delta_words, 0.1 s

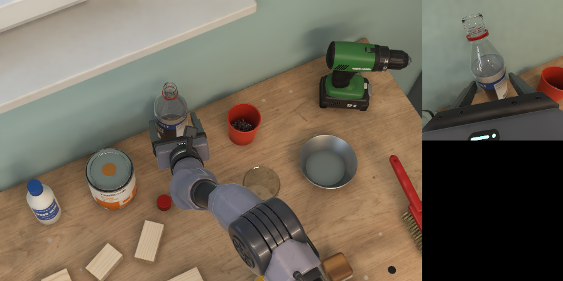R -44 1452 721, -19 53 82, 97 0 22, 86. Camera 1565, 3 91 42, 100 -3 0

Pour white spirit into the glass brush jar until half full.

R left 5 down 13 away 20 ccw 1 close 3
